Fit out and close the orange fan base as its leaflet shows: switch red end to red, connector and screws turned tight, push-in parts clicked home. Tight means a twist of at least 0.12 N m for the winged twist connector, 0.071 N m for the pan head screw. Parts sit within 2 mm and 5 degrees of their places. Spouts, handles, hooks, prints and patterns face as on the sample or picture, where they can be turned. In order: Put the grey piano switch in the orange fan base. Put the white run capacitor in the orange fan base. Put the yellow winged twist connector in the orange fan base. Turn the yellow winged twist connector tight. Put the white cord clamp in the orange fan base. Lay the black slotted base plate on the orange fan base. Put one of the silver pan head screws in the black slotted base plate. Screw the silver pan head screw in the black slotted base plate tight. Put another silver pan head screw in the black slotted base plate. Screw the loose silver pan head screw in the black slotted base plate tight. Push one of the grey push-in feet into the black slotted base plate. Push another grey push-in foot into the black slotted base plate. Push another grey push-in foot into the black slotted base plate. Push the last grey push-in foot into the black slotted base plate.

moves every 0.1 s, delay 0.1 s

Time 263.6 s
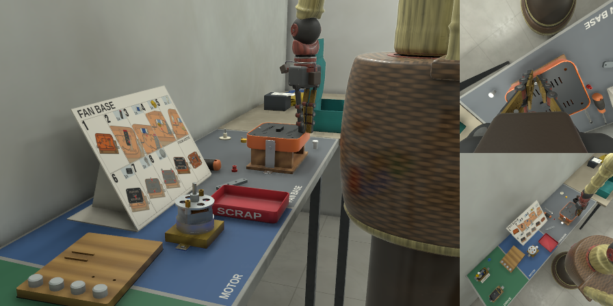C516 R554575586502600499425500434015e569408552

hold
hold
hold
hold
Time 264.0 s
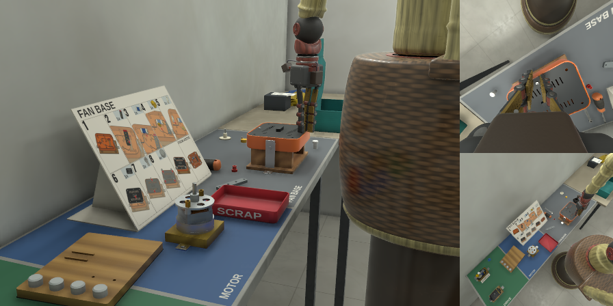C516 R555575586501600499425500434016e570407552

R500498499500500500497
hold
R501497499500496500500
R501496499500488500500
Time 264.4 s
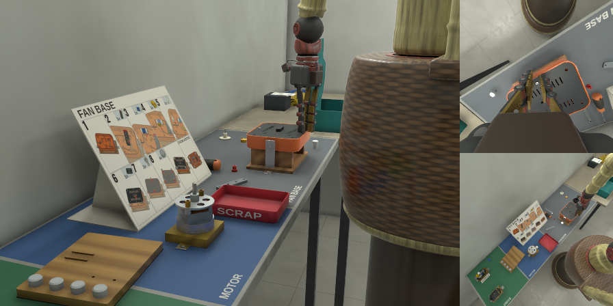C516 R555574586501600499427500432016e570407552

R501495499500475500500
R501496500500459500497
R501498501500448500500
R501499501500445500500
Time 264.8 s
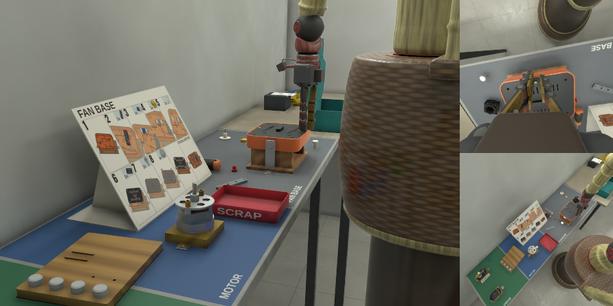C516 R555574586501600499472500404013e570406552

R501499501500445500500
R500498501500445500500
R500498500500445500500
R499498500499445500500
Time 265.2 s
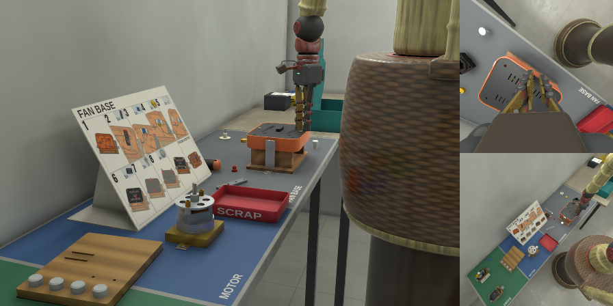C516 R555574587501600500550499413013e570406552

R499498500499444500500
R499498501500444500500
R499499499500445500500
R498499499500445500500
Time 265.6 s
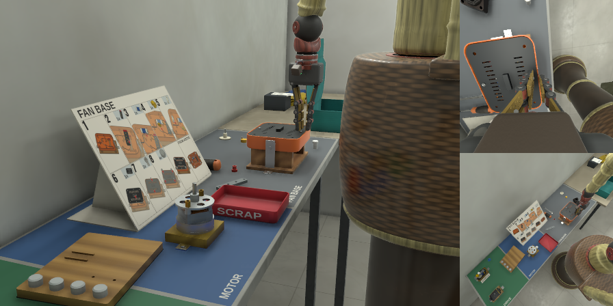C516 R555574587501600499597499476013e570407552

R498498498500445500500
R498498498500445501500
R499498498500444500500
R499499498500444500500
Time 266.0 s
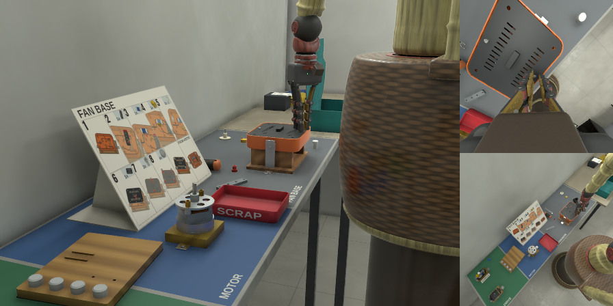C516 R554574587501600499584500554013e569406552

R497501500500452500500
R493505503500466500500
R493505505500481500500
R496502503500492500500
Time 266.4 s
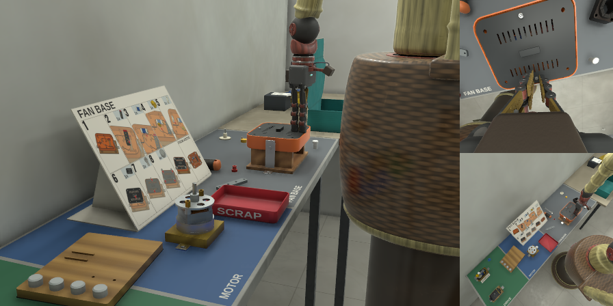C516 R552575588501600499546501589013e568408553

hold
hold
R499499500
R499498500
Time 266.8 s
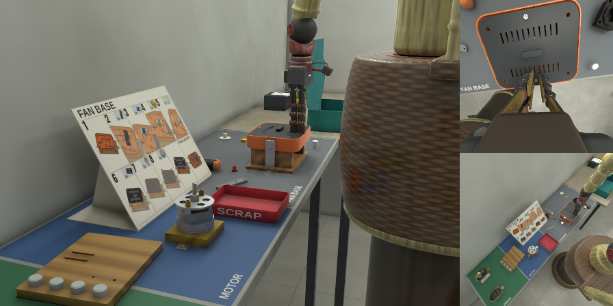C516 R551575589501600498544501590013e567409554

R499498500
hold
R500498499
hold
R500499499
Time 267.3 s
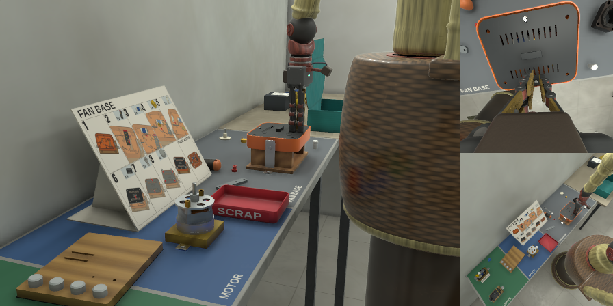C516 R551575589501600499544501590013e567408553

R500500499
hold
R501500499
hold
hold
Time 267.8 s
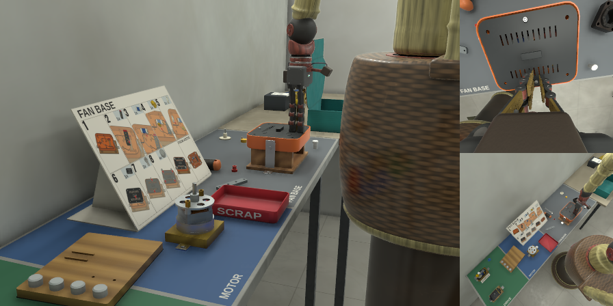C516 R551575589501600499544501590013e567409554

R501501499500500500494
R501502499500500500494
R501502498500500500494
hold
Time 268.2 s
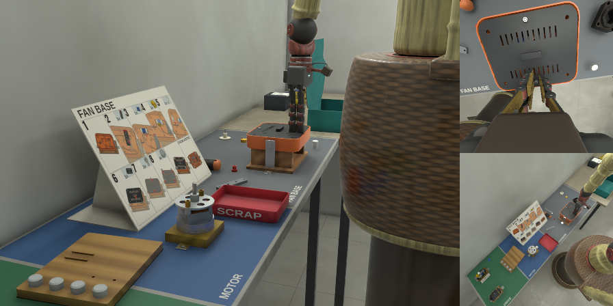C516 R551575589500600499544501590013e567409554

hold
R500502498500500500489
R501502499
hold
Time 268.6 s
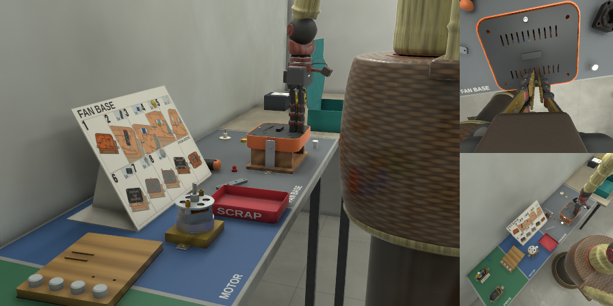C516 R551576589500600499544501590008e567409554

hold
hold
hold
hold
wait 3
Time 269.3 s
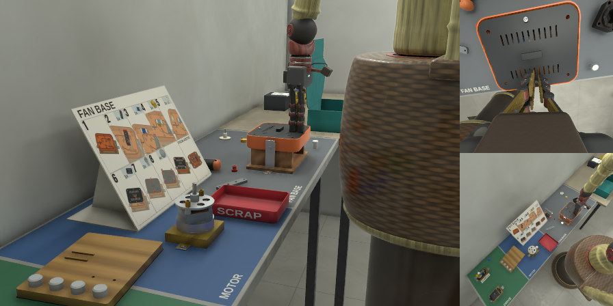C516 R551576589500600499544501590008e567409554

hold
R501502500501506500500
R501502500501513500500
R502502500500519500500
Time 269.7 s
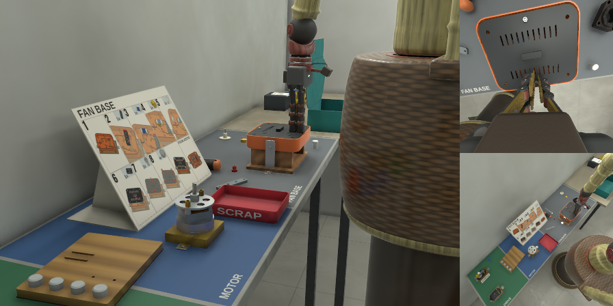C516 R551576589500600499549501587007e567409554

R502502501500523500500
R503502501500525500500
R503502500501524500500
R503502500501521499500
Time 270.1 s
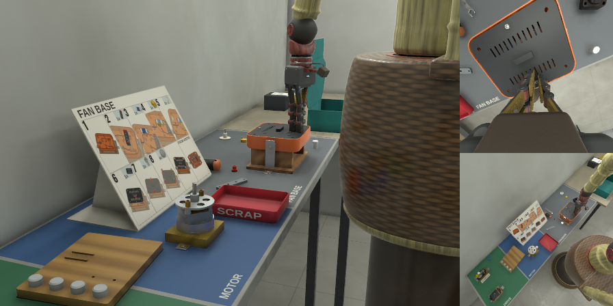C516 R551576590500600499574501567008e568409554

R502502500500517499500
R502502500500510500500
hold
hold
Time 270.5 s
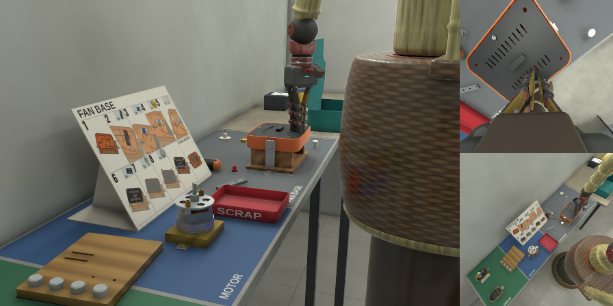C516 R552576590500600499586501551007e568409554

R501502499501500500523
hold
hold
hold
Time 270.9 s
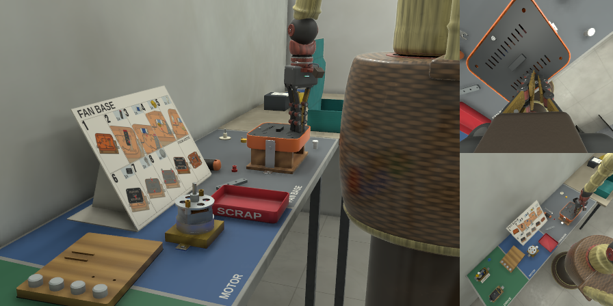C516 R552576590500600499586500551008e568409554

hold
R501502499
hold
hold
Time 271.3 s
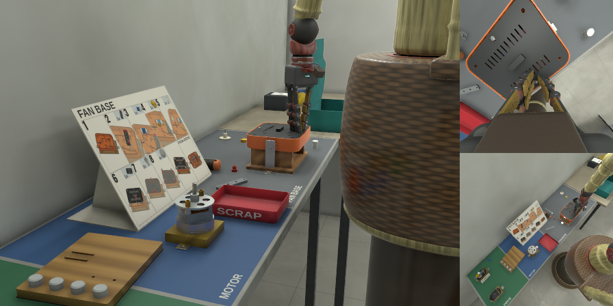C516 R552575590500600499586500551028e568409554

R500501499
R500497499
R500490498
R500479497
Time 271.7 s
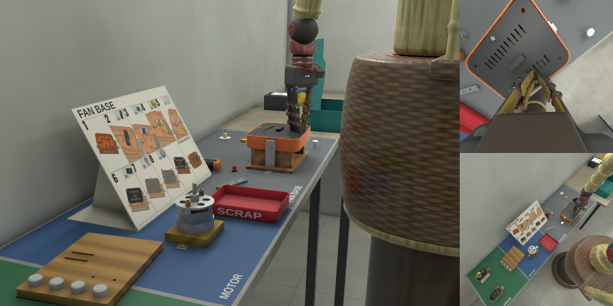C516 R552575590500600499586500551029e568408553

R498469495
R489468485
R478474474
R469485464
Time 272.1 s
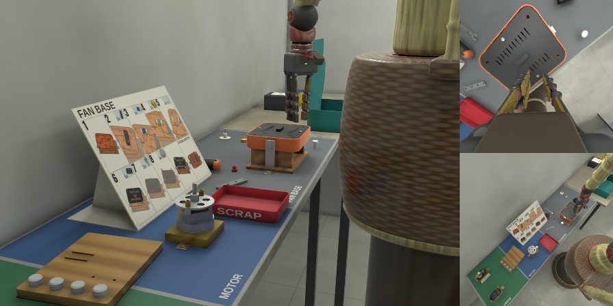C516 R549564586500600500586500551031e568398545

R464493459
R462498456
R462498457
R463499455
